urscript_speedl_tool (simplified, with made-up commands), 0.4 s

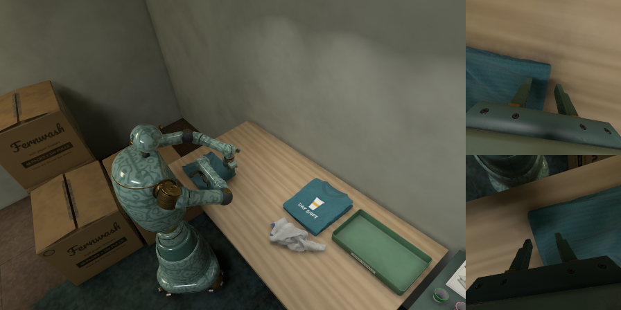R -371 1359 1245, -8 99 11, -54 -14 83, 46. L -213 1363 1345, -8 99 11, 54 14 -83, 46. Base. Camera 1428, -10 67 74, 99 14 0

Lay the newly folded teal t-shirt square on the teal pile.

right: speedl(in_tool([0.010, -0.017, 0.001, -0.04, 0.01, -0.05]), a=5)
right: rq_move(148)
left: speedl(in_tool([-0.010, 0.008, 0.004, 0.02, 0.00, -0.04]), a=5)
left: rq_move(149)
set_base([0.000, 0.000, 0.000])
